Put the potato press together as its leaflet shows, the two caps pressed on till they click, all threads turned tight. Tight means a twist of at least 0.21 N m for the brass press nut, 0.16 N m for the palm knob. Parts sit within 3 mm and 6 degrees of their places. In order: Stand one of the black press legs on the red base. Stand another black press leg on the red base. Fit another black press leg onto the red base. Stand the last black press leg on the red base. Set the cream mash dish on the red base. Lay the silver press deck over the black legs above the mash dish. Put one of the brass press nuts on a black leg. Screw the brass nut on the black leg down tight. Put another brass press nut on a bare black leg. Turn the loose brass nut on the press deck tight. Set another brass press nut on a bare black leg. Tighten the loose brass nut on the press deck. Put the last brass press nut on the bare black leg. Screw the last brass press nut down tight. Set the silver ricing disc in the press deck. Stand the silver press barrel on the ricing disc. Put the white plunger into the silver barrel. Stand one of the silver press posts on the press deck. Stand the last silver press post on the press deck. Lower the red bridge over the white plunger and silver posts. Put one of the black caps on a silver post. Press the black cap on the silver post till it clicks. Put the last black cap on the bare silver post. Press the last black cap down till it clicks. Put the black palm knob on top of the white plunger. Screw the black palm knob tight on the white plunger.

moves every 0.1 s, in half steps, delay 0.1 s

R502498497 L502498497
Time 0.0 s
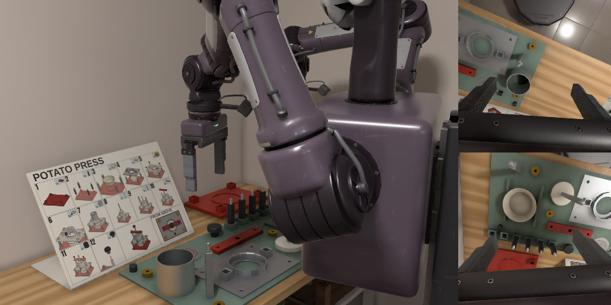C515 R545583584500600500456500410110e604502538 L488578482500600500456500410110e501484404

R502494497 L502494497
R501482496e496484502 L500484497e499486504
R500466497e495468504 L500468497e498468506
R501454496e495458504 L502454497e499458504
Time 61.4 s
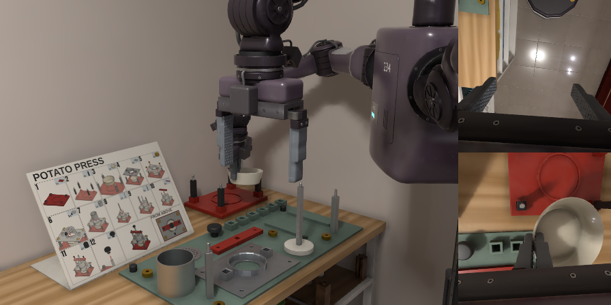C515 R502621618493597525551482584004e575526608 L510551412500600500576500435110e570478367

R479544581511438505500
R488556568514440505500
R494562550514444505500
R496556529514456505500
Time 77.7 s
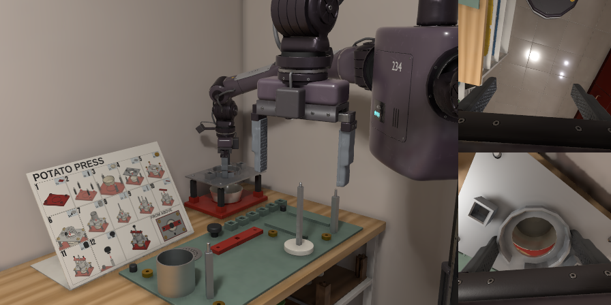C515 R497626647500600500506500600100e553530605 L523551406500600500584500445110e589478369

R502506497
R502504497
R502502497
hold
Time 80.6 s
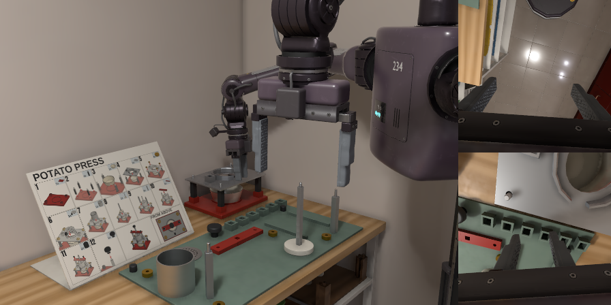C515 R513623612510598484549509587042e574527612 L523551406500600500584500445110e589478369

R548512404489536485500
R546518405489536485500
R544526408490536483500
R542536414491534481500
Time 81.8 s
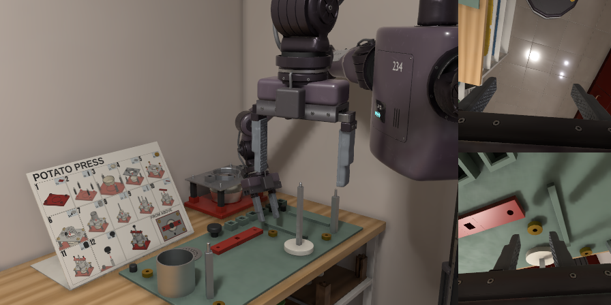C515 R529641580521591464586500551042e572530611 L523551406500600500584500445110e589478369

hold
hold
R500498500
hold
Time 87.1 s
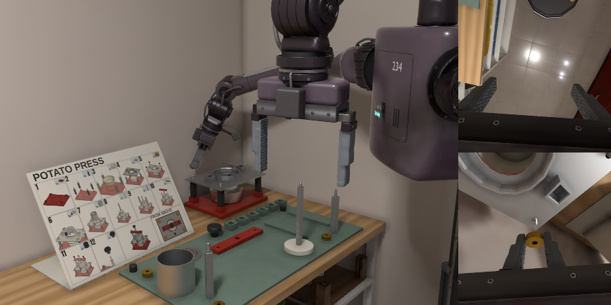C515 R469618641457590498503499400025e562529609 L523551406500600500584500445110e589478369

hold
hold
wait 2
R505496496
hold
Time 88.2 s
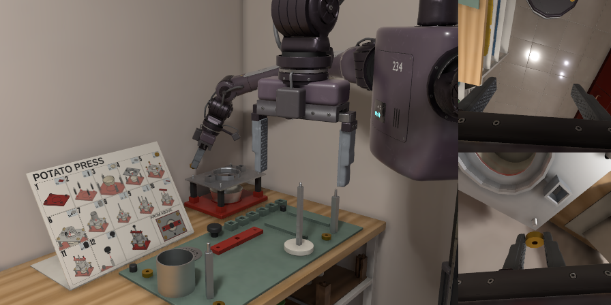C515 R469618641457590498503499400025e562530609 L523551406500600500584500445110e589478369

R501508496502500501500
R501508496
R502508497
R501508498
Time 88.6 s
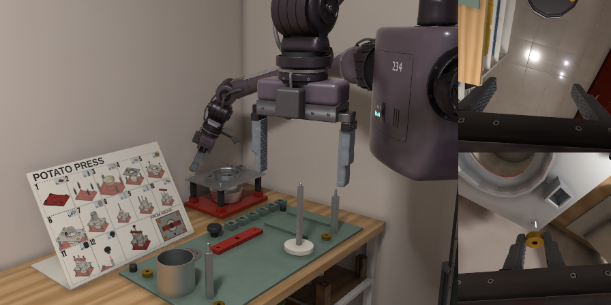C515 R469620641457590499503500400025e562530608 L523551406500600500584500445110e589478369

R501508498
R502508497
R502508497
R502508497
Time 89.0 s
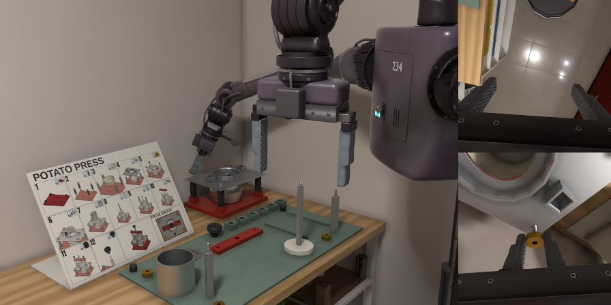C515 R469623641457590499503500400025e561531608 L523551406500600500584500445110e589478369

R502508497
R503508500
R503508500
hold
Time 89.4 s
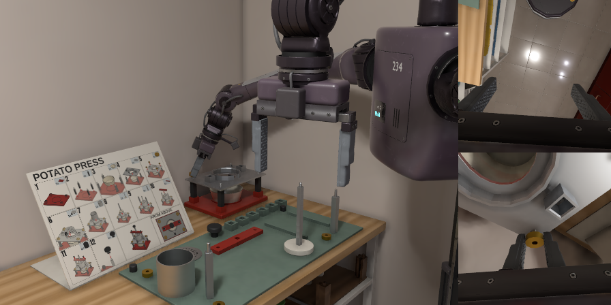C515 R469625641457590499503500400025e560532608 L523551406500600500584500445110e589478369

hold
hold
R504500498500536500504
R504500498500572500500
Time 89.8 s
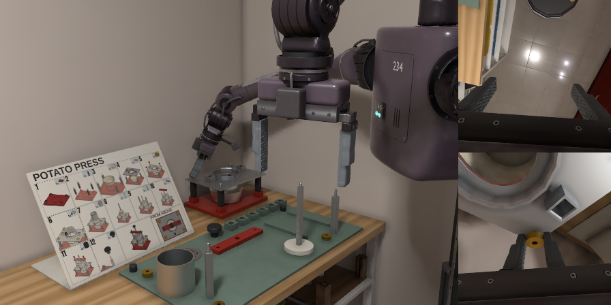C515 R469625641457590500500500400025e561532608 L523551406500600500584500445110e589478369

R504500498500586500500
R502500497500588500500e470502491
R501500498500586500500
R501500498500586500500
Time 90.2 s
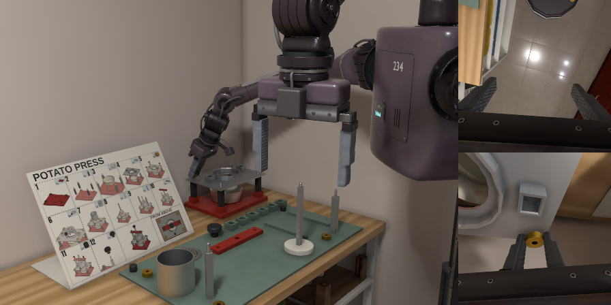C515 R469625641465590526440500420025e558532607 L524551406500600500584500445110e589477369

R501500498500588500500
R502500497500586500500
R502500497500574500500
R501500498500564500500
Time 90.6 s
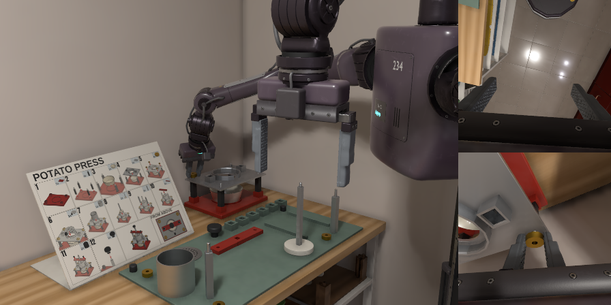C515 R468625641488590542404501471025e544537598 L523551406500600500584500445110e589477369

R501500498499556502511
R502500497500536503500
R504500495502510501500
R504500498500480500500
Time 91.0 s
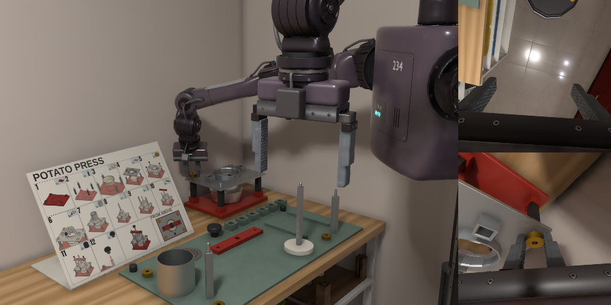C515 R468626641502590544400500504030e534539588 L523551406500600500584500445110e589477369

R506496502499456502500e553496556
R507494500499444502500
R506494499500432500500
R502496497500424500500
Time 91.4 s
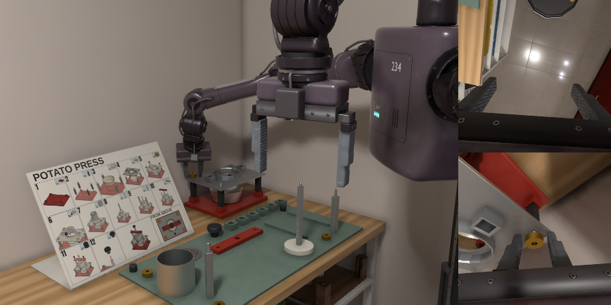C515 R469625641485590541407501463036e549537601 L524551406500600500584500445110e589478369

R501498496500422500500
R501498496499422502500
R501498498499420502500
R503498500500420500500
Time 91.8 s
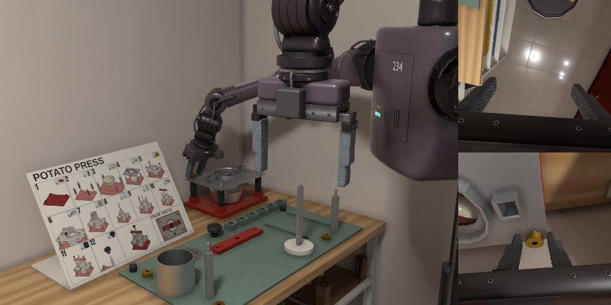C515 R469626641466590527437500422036e561533608 L523551406500600500584500445110e589478369

R503496500500420500500
R501496498500420500500
R501496498500422500500
R502498497500430500484
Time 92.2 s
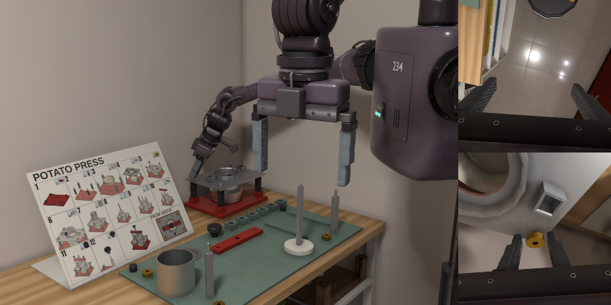C515 R469626641457590503493500400036e561534608 L524551406500600500584500445110e589478369

R502496497500458500500
R502498497500492500500
R502498497500534500500
R505500496502566501500e530488517
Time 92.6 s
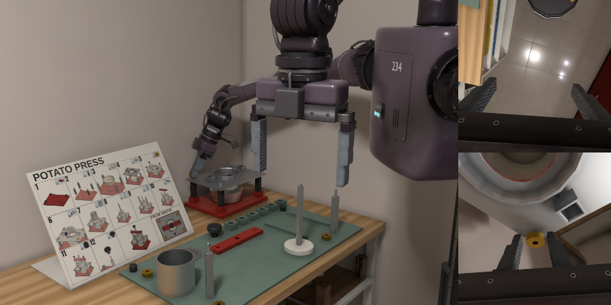C515 R468626641458590494514500401031e559534607 L523551406500600500584500445110e589478369

R505498496502578501500
R504498498500580500500
R501498498500580500493
R501498498500580500500
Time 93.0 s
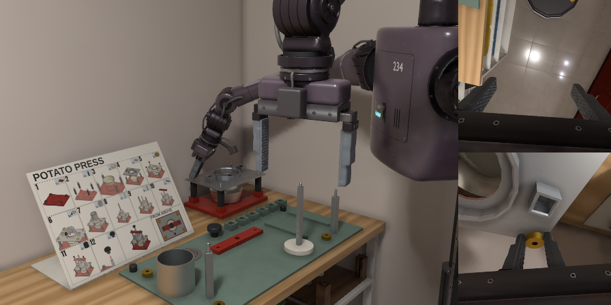C515 R469626641461590519457501410026e561533608 L524551406500600500584500445110e589478369

R502498497500580500500
R502498497499580502500
R501498498499578502500
R501498498499576502500
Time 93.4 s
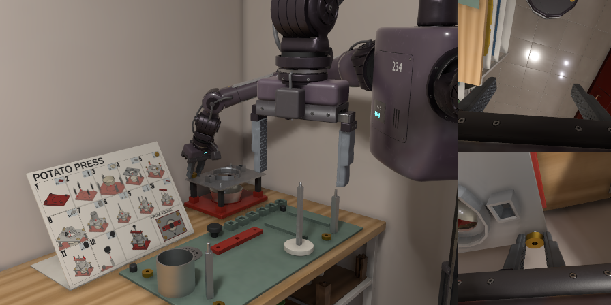C515 R469626641479590538413501450025e551537602 L523551406500600500584500445110e589478369

R501498498502570501500
R501498498502564501511
R502498497500548503500
R502498497500524503500
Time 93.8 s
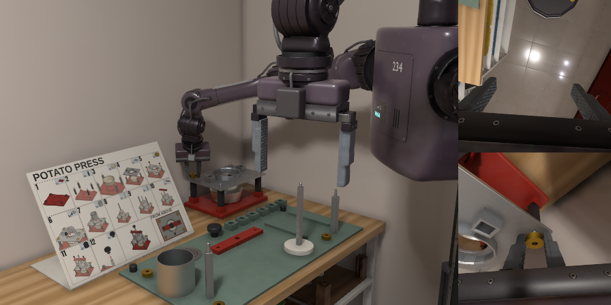C515 R469626641500590543400501499025e536541590 L523551406500600500584500445110e589478369

R502498497500492500500
R503496500500464500500
R506494502499448502500
R506496499499436502500
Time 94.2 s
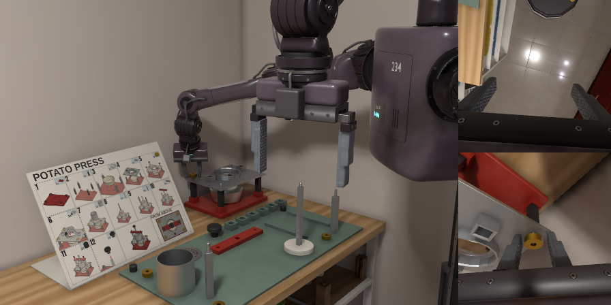C515 R468626641493590543402500482036e543540597 L523551406500600500584500445110e589478369

R504498498500426500500
R502498497500420500500
R501498496500420500500
R500496497499420502500
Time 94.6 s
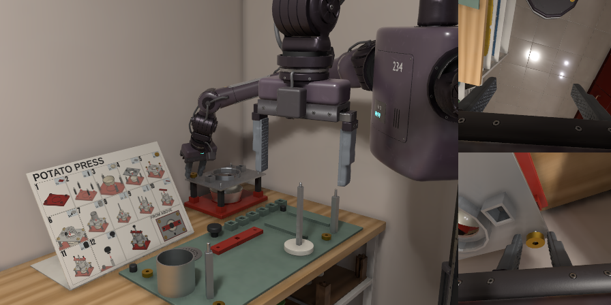C515 R469626641473590534423501437036e558536606 L524551406500600500584500445110e589478369

R501496498499420502500
R503496500500422500500
R503498500500422500500
R503498500500420500500
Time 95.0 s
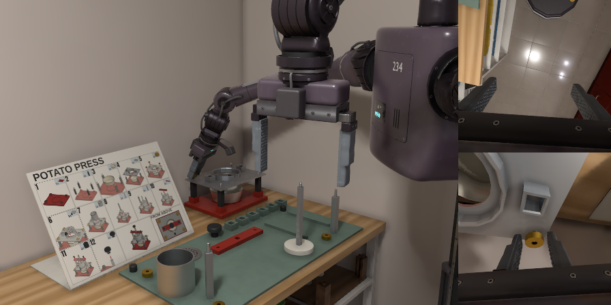C515 R469626641459590512472500404036e563534608 L524551406500600500584500445110e589478369

R502496497500422500484e460504483
R502496497500446500500
R500494497502476501500
R505500496500518500500
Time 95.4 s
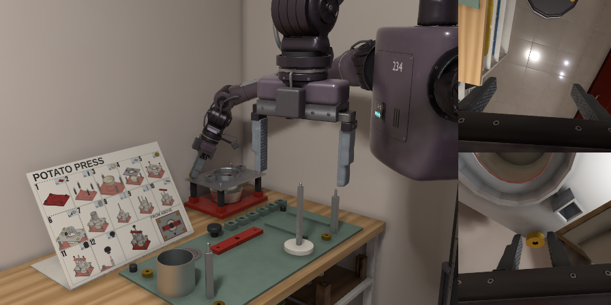C515 R468626641458590492518500402027e557535606 L523551406500600500584500445110e589478369

R505500496500558500500
R505502496500576500500
R502500497500580500492
R501500498500580500500
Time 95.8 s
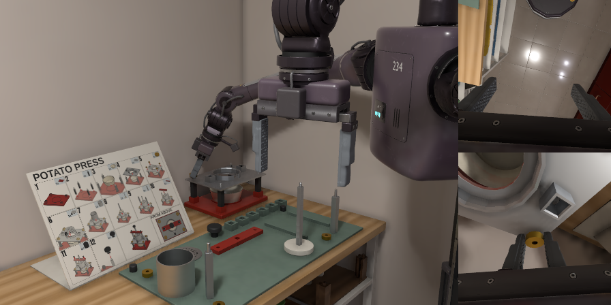C515 R469626641459590514469501405026e563534609 L524551406500600500584500445110e589478369

R501500498500580500500
R502500497499580502500
R502500497499580502500e447516474
R502500497500578500500
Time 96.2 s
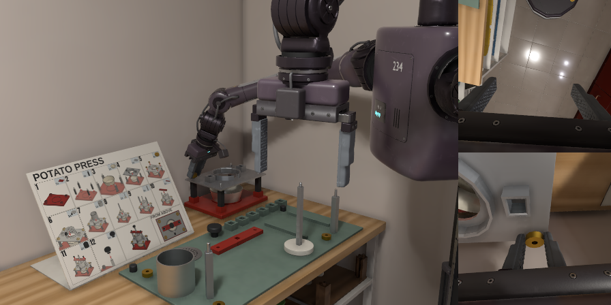C515 R469626641471590533425500434026e556536605 L523551406500600500584500445110e589477369

R501500498500578500500
R501500498499574502500
R501500498499566502500
R502500497500554500510
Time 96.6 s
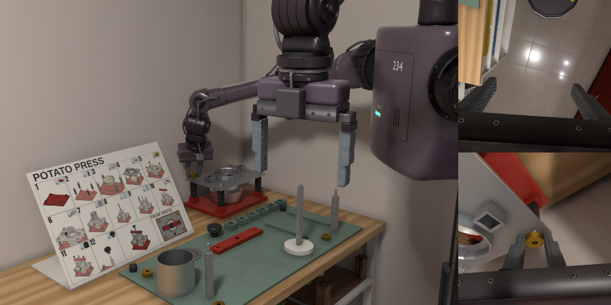C515 R469626641493590543401500484026e541541595 L523551406500600500584500445110e589477369

R502500497500534500500
R502500497499514502500
R502500497499504502500
hold
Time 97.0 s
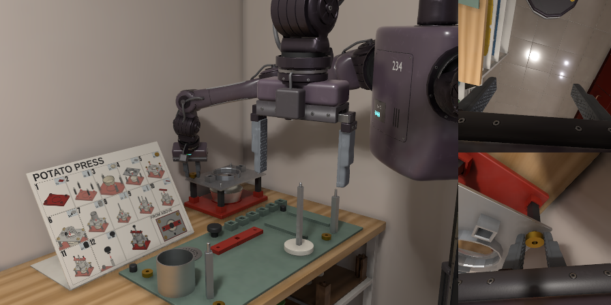C515 R468626641503590544400500506036e535542588 L523551406500600500584500445110e589478369

hold
hold
hold
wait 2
R504498498500476500500
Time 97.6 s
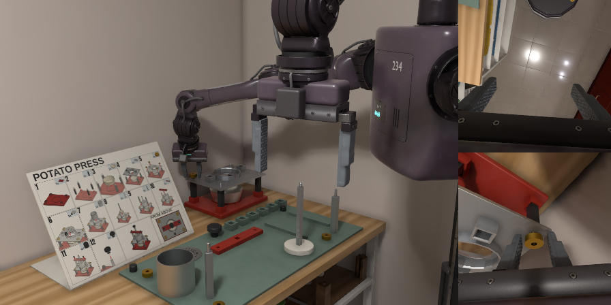C515 R468626641503590544400500506036e534542588 L523551406500600500584500445110e589478369

R504496498500452500500
R509494501500440500500
R506496499499432502500
R504498498500424500500
